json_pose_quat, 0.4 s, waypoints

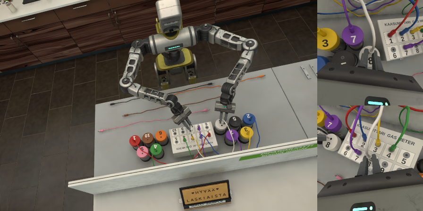R 594 -13 143, 50 35 -79, 57 -82 0, 12. L 601 186 136, 56 -24 -79, -39 -92 0, 12. Base. Camera 1112 -72 1351, -50 -7 -86, 14 98 -17
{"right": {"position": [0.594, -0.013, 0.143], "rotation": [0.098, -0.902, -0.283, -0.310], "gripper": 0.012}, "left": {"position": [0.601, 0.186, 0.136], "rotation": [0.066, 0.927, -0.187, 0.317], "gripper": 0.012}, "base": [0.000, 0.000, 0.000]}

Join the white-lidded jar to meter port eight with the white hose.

{"right": {"position": [0.596, -0.014, 0.122], "rotation": [0.093, -0.906, -0.281, -0.303], "gripper": 0.000}, "left": {"position": [0.602, 0.187, 0.115], "rotation": [0.063, 0.930, -0.188, 0.309], "gripper": 0.000}}
